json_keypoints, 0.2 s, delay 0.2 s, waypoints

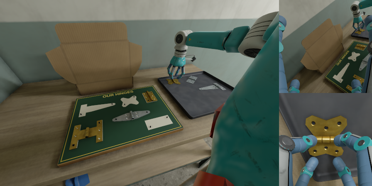R 366 -633 48, 2 0 -100, 0 100 0, 37, tips 0 -25 123, 25 0 123, 0 25 123, -25 0 123. L 379 83 459, 30 -94 -17, -86 -35 37, 126, tips 0 73 123, 73 0 123, 0 -73 123, -73 0 123. Base. Head -47 38. Camera 135 -63 361, 54 -57 -62, -73 -68 0
{"right": {"points": [364.5, -632.4, 167.5, 366.6, -661.2, 47.6, 366.3, -604.3, 47.4], "thumb": [0.0, -25.2, 122.8], "index": [24.9, 0.0, 123.2], "middle": [0.0, 25.2, 123.1], "ring": [-25.0, 0.0, 123.0]}, "left": {"points": [342.5, 195.9, 479.8, 316.0, 58.1, 486.1, 442.2, 108.8, 432.8], "thumb": [0.0, 72.7, 123.1], "index": [72.8, 0.0, 123.1], "middle": [0.0, -72.8, 123.1], "ring": [-72.8, 0.0, 123.1]}, "base": [0.0, 0.0, 0.000], "head": [-0.818, 0.666]}

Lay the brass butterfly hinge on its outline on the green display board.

{"right": {"points": [364.6, -632.5, 161.5, 366.6, -661.0, 41.6, 366.3, -604.5, 41.5], "thumb": [0.0, -25.2, 122.7], "index": [25.0, 0.0, 123.0], "middle": [0.0, 25.1, 123.2], "ring": [-24.9, 0.0, 123.0]}, "left": {"points": [341.5, 195.4, 480.7, 314.9, 57.6, 487.0, 441.2, 108.3, 433.8]}, "base": [-0.3, 0.0, 0.000]}
